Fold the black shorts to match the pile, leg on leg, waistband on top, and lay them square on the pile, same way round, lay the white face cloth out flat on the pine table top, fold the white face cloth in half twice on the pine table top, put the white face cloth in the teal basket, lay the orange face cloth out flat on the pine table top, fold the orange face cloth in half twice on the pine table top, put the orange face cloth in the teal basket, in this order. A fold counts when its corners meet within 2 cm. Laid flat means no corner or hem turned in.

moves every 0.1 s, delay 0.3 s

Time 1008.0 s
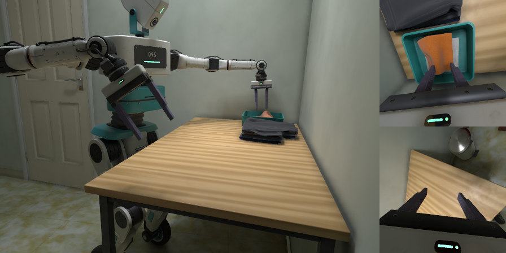C512 R477541429556583496417556507100e367495447 L618558652510599500405510531038e536490660

L496501505501501496500
L497503503501500497500
L498505501501500498500
L500507500501500498500
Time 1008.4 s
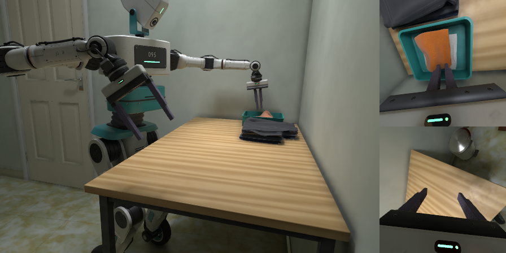C512 R477541429556583496417556507100e367495447 L615558655519598504407517532013e529489668

L501509500501500497500
L500510500501501497500
L500510500501501497500
L500509500501500497500
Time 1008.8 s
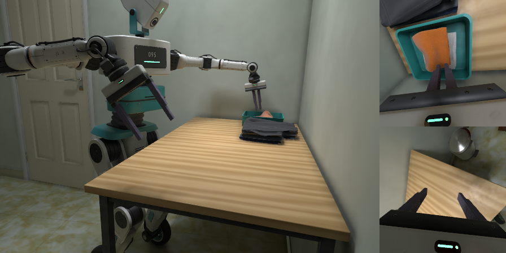C512 R477541429556583496417556507100e367495447 L615560656523597505407520532013e526488670

L501509500502500497500
L501510499
L501510499501500499500
L502510499
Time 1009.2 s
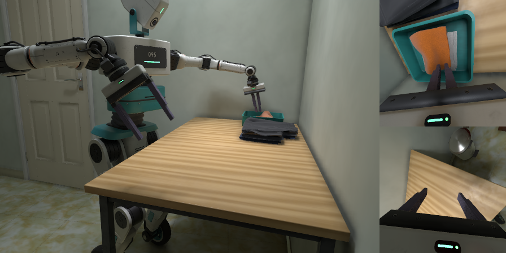C512 R477541429556583496417556507100e367495447 L615564656528596507409524533013e525488672

L503510499
L503509499
L503509500
L503509499
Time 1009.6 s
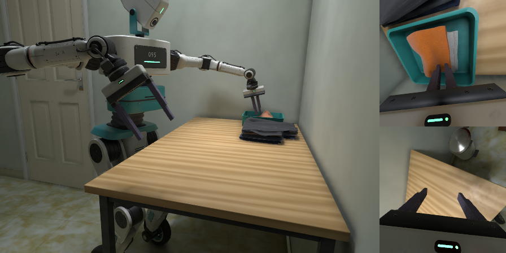C512 R477541429556583496417556507100e367495447 L615569656530595508409525533013e525488671

L503509499
L502508500
L501506500
L500504499
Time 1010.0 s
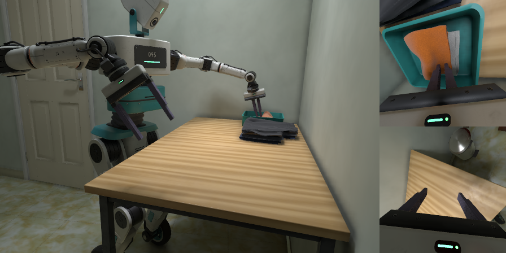C512 R477541429556583496417556507100e367495447 L617573655529595508409525533013e527490670

hold
hold
hold
L501501500500500501505
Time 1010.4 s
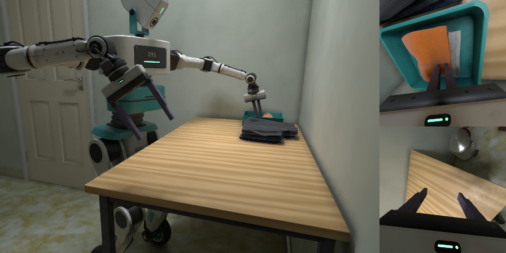C512 R477541429556583496417556507100e367495447 L617575655530595508409525533013e528490669

L502501500500500501510
L502501499501500503500
L502501499501499504515
L503501499501499504500
L503501499501499504505
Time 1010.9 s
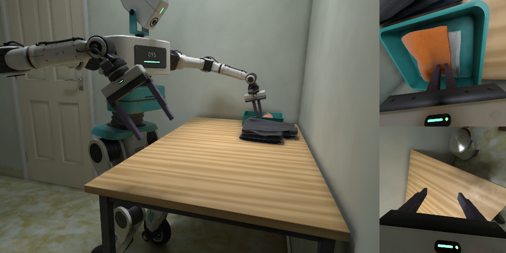C512 R477541429556583496417556507100e367495447 L617575655529595509409525533013e528491668

L503500498501499504500
L503500498501500503506
L504501498501500503500
L503501500501500502505
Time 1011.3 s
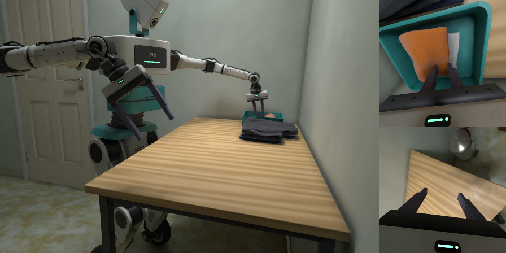C512 R477541429556583496417556507100e367495447 L618575655523597511407518533032e532492665

L503501499501499502500
L503500500501499502505
L503500499
L503500500500500500505
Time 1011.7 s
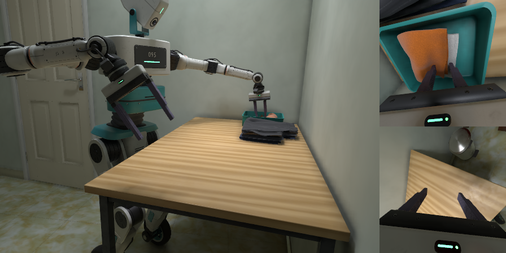C512 R477541429556583496417556507100e367495447 L620575654519598512407514533043e535494661

L503500499
L503500499
L503500499
L503500499
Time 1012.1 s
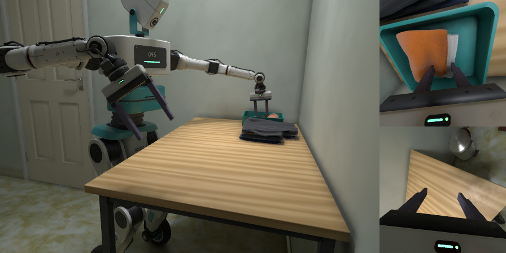C512 R477541429556583496417556507100e367495447 L621575654517598513406512532053e537495658

hold
hold
hold
L500498500
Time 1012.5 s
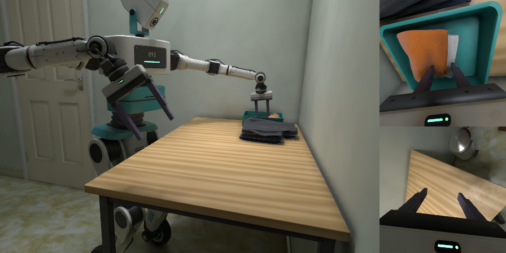C512 R477541429556583496417556507100e367495447 L622575654517598513406512532053e538495657

L499495501
L498490501
L498487501
L498487501
L499487500500500500509
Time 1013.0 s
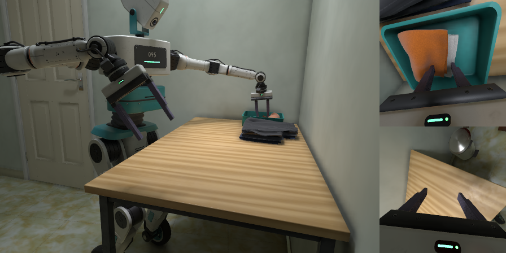C512 R477541429556583496417556507100e367495447 L622574654517598513406512532053e537495657

L500488500498500502500
L501488499496500503518
L501489497494500503500
L501489495494500503521
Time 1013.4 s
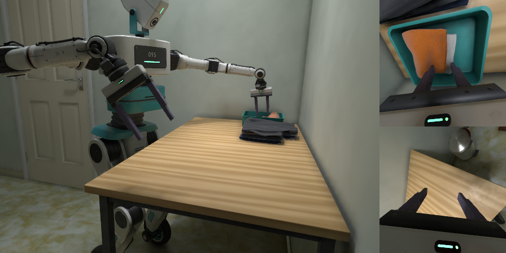C512 R477541429556583496417556507100e367495447 L621568654517598513406512532053e536493659

L501490494494500503500
L501491493494500503505
L502493494495500503500
L502495495497500502500
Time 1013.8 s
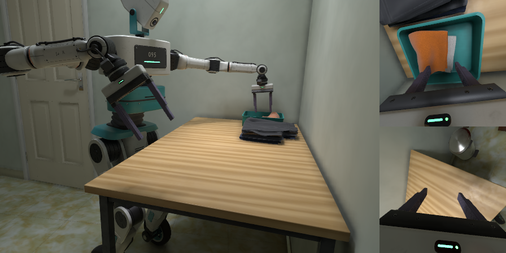C512 R477541429556583496417556507100e367495447 L622563653513599505406511531080e538492656

L501497497
hold
hold
hold
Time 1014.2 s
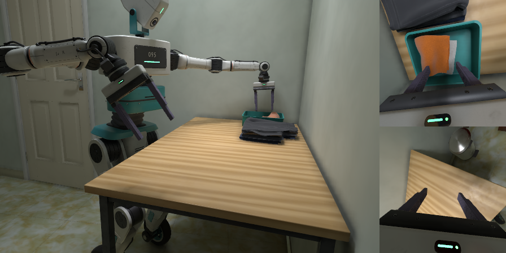C512 R478541429556583496417556507100e367495447 L622560650508600497405509530085e541492652

hold
L500501500501501500489
L500502499501502500468
L501504498502503500500
L501505498503503500460
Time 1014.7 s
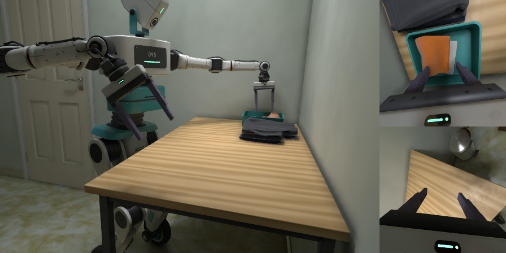C512 R477541429556583496417556507100e367495447 L622559650508600498405509530085e541492652

L501506498503504500460
L501507498503504499460
L501508498503504499479
L500509499503504500500
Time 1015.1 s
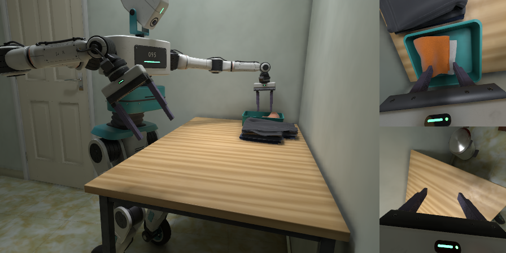C512 R477541429556583496417556507100e367495447 L622561649508600501407508535055e542492651

L501510499503504500500
L502510499503504500500
L501510499502503500500
L501511499502503499500e501500500
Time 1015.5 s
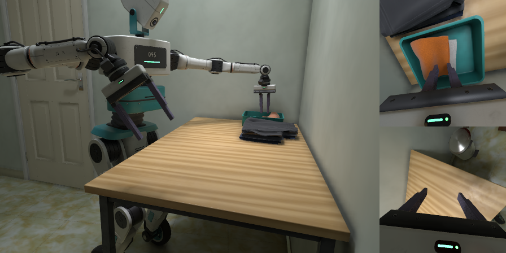C512 R477541429556583496417556507100e367495447 L623565649509599505409506541024e542493651

L501509499
L501506500501502500500
hold
hold
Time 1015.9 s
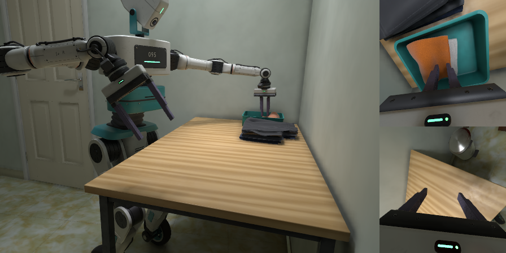C512 R478541429556583496417556507100e367495447 L623570648510599508411505546024e542494650

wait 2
L500502500
L500503500
L500504500
L500504500
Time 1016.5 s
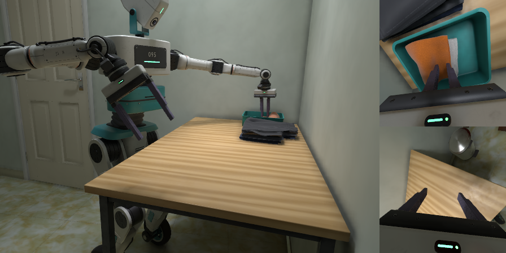C512 R477541429556583496417556507100e367495447 L623571648510599508412505547024e542495649

L500504500
L500504500
L500504500
L500504500
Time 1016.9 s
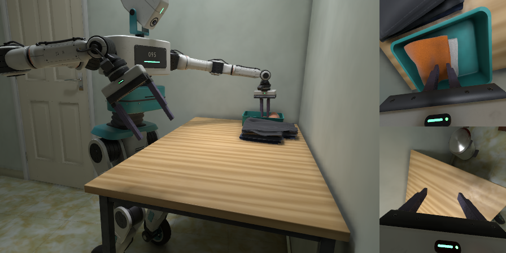C512 R477541429556583496417556507100e367495447 L623572648510599508412505547024e542495649

L500504500
L500504500
L500505500
L500505500
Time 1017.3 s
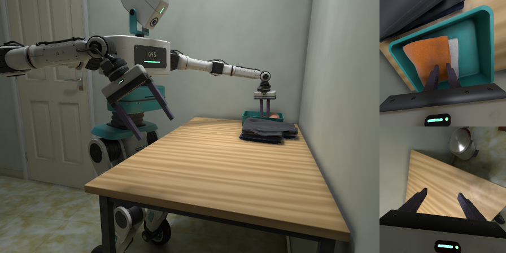C512 R477541429556583496417556507100e367495447 L623574648510599508412505547024e542496649

hold
hold
hold
hold
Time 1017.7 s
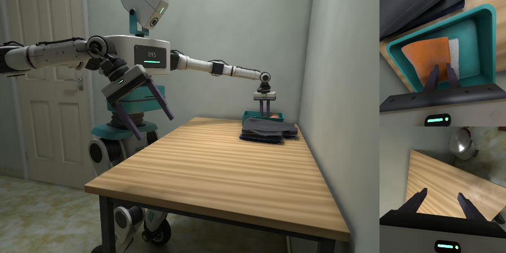C512 R477541429556583496417556507100e367495447 L623575648510599508412505547024e543497648

L499502500500499500500
L498502500500498500500
L497501501500497500500
L496501501500497500500
L495502501500496501500
L495502501500496501500
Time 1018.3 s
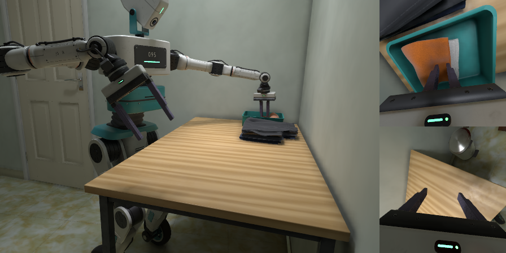C512 R477541429556583496417556507100e367495447 L623575648511599508411506545024e542497649

L495502501500496501500
L495501501500496500500
L494501502501496500500
L494502502501496501500
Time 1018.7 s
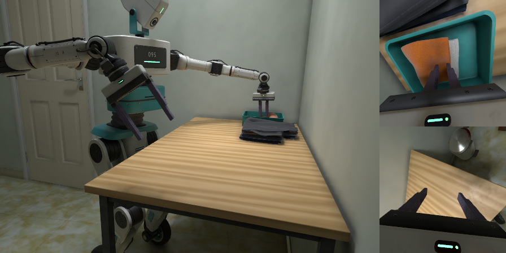C512 R477541429556583496417556507100e367495447 L621575648510599509409506540024e541496651

L495502502500496501500
L495502501500497501500
L496501501500497501500
L497502501
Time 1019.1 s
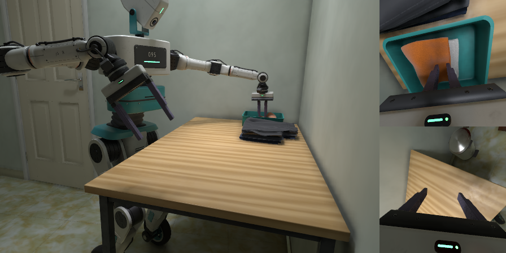C512 R477541429556583496417556507100e367495447 L619575649510599510406506535024e540496653

L498502501
L498502501500499500500
hold
hold
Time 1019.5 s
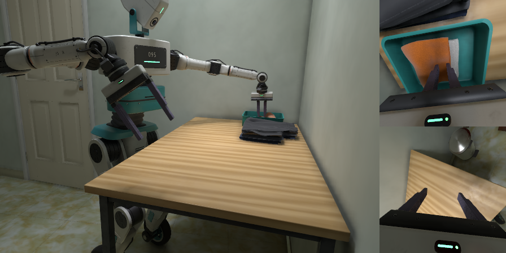C512 R477541429556583496417556507100e367495447 L618575649509599510405506532024e539496654

L500498501
L499495501
L499492501
L500489501500500501506
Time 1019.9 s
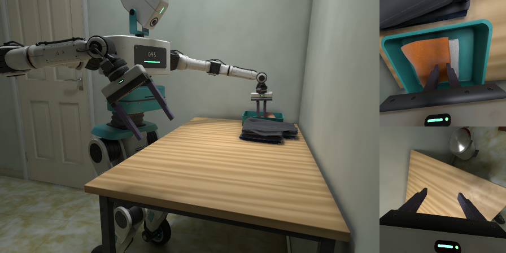C512 R477541429556583496417556507100e367495447 L618575649509599510405506531024e539495655

L501487500500500500500
L501487499501500500513
L503487500501500499500
L504488499500500499521
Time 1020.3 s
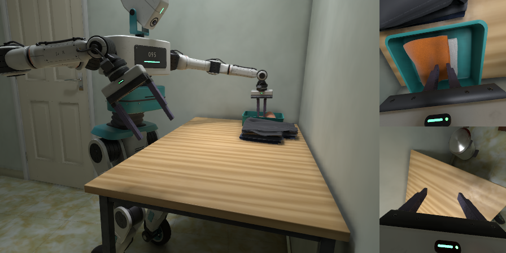C512 R477541429556583496417556507100e367495447 L618571649509599510405505531024e539494655

L505488499
L507489499501500499509
L508490499
L510492499501500499507
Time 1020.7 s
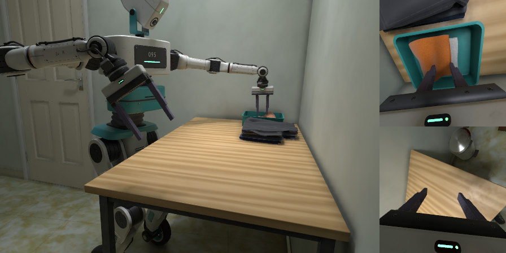C512 R477541429556583496417556507100e367495447 L619566649510599510405506531045e539493656

L512494498501500499500
L512496498501500499506
L512497497501501498500
L512498498502501498503
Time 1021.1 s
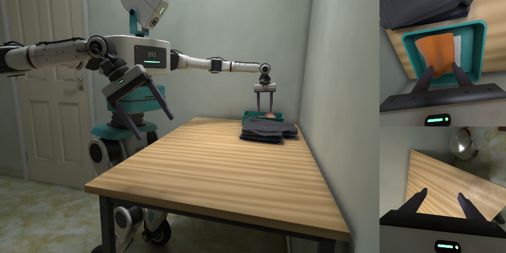C512 R477541429556583496417556507100e367495447 L623562649511599512405507531061e541492652

L511498499
L508499498
L504500499
hold
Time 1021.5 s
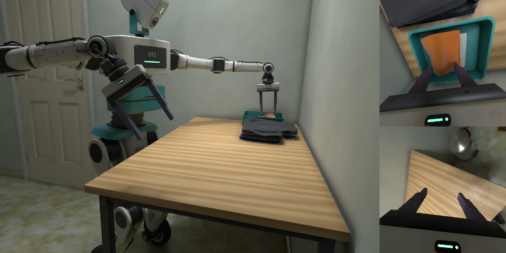C512 R477541429556583496417556507100e367495447 L628560647513598513406508532070e544492646

hold
hold
L501502500500500499500
L502504499499500499503
L503507497498500499500
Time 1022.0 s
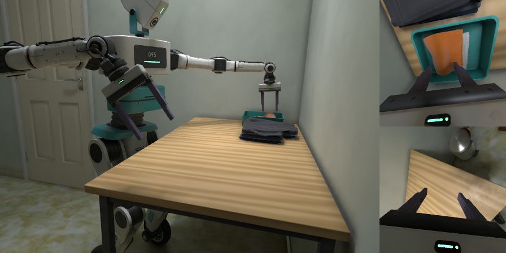C512 R477541429556583496417556507100e367495447 L630560647513598513406508532070e546492642

L504508496498500498504
L503509497498500498500
L502509498497500498500
L501509498
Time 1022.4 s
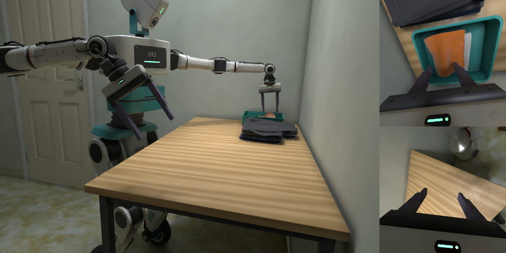C512 R477541429556583496417556507100e367495447 L631562646515598512406511532070e546493642

L500509498
L500510498
L500510499
L500509500
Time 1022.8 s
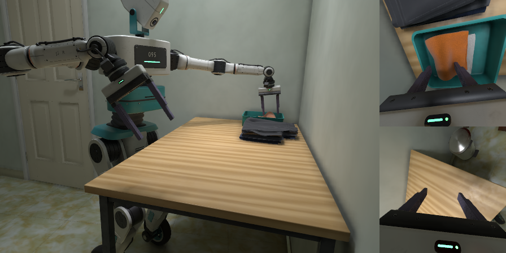C512 R477541429556583496417556507100e367495447 L632566645517598509406514531074e545495643

L500509500
L500508500
L500505500
L500503500
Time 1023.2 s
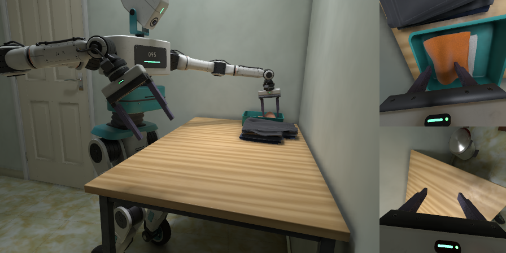C512 R477541429556583496417556507100e367495447 L631571645517598509406514531074e545496643

hold
hold
hold
L499501501501500501494
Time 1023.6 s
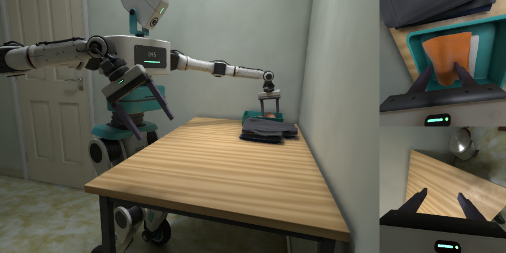C512 R477541429556583496417556507100e367495447 L632572645517598509406514531074e545498642

L499503501501500503487
L498503500501500503500
L497502500501500503486
L497501502
L497501501500500501491
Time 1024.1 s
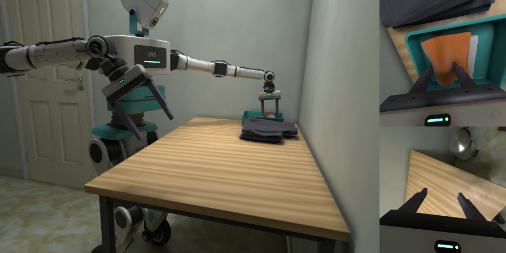C512 R477541429556583496417556507100e367495447 L631573645514598510406511532061e546498639

L496501502
L496501501500500501493
L496501502
L496501501500500500493
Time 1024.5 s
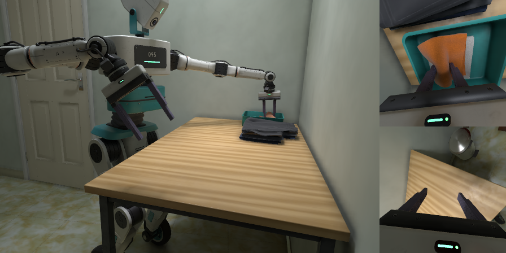C512 R477541429556583496417556507100e367495447 L630573645512599510405508532046e547498637

L496501501
L496501502500500499492
L496501501
L496501502500500500490
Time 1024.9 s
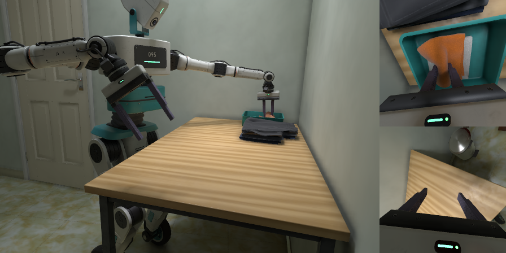C512 R477541429556583496417556507100e367495447 L628574646512599511405508532033e546498641

L496501501e496496507
R500500500 L496502501499500499490
L497501501499500499490
L498501502500500499490
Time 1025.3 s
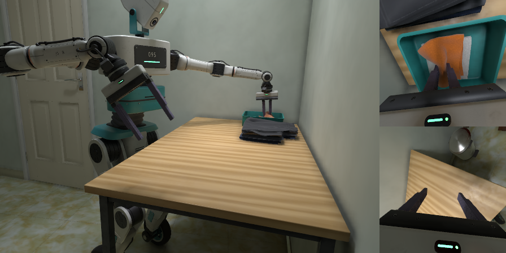C512 R477541429556583496417556507100e367495447 L626574646513599511406509532023e544498645

L499502501500500500490
L499502501500500500490
hold
hold
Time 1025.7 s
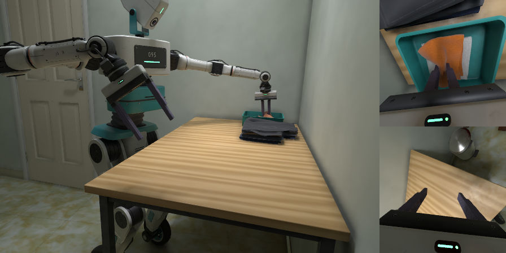C512 R477541429556583496417556507100e367495447 L625574647514598510406510531021e542496649

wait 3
L499498500
L499495501499501500500
L498490501498501501500
L497486501497500501500
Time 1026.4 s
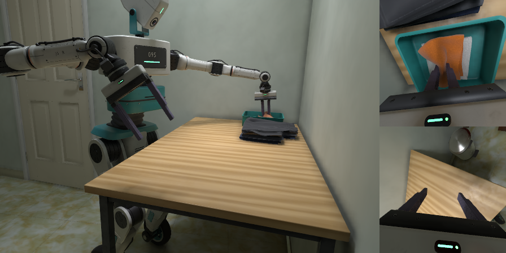C512 R477541429556583496417556507100e367495447 L625574647514598510406510531020e542496650

L495484501
L494483502498500501500
L493483501497500501500
L492484500497500501500
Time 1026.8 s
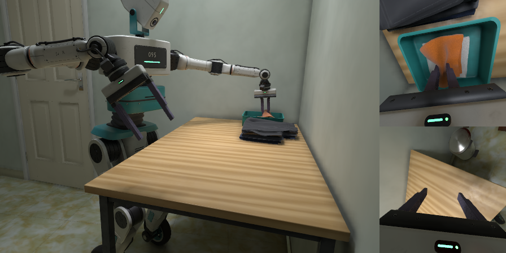C512 R477541429556583496417556507100e367495447 L624570647513599508406510531020e541495651

L491484500498500501500
L490484500498500501500
L490485500498500501500
L490485500499501502500
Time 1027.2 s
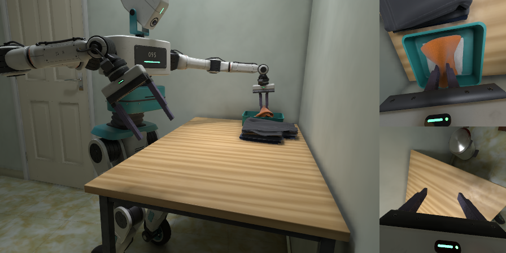C512 R477541429556583496417556507100e367495447 L621563648512599505405510531020e539492656

L491485500499501502500
L491485499
L490485499498501501500
L490484500
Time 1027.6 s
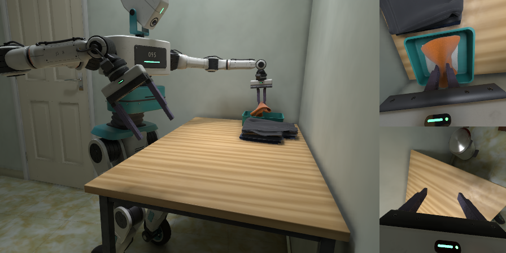C512 R477541429556583496417556507100e367495447 L617556648510599502405509531020e536490660

L490485499499501501500
L490485499499501501500
L490485498
L490485498499501501500
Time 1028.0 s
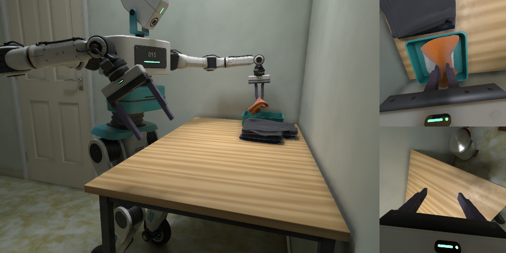C512 R477541429556583496417556507100e367495447 L612549648509600500406508532020e533489663

L491486498498501501500
L491487498
L493490499499501501500
L495493499
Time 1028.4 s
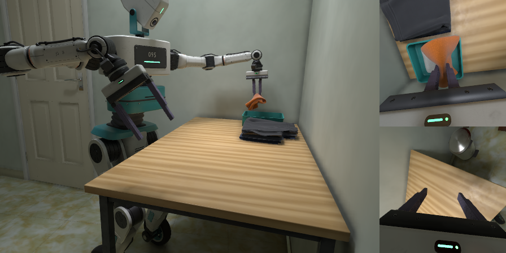C512 R477541429556583496417556507100e367495447 L608542647508600499406508533020e531487666

hold
L499499500
hold
hold
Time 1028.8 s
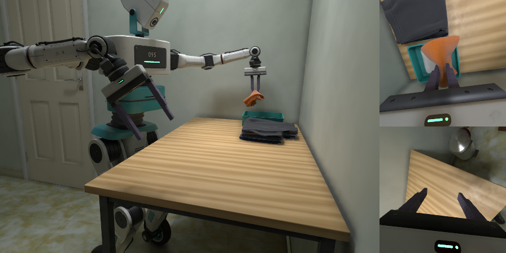C512 R477541429556583496417556507100e367495447 L605538647507600497406507533020e529486667

hold
L495499495500501500500
L489498490500502501500
L482497484500503501500
L476497478500504501500
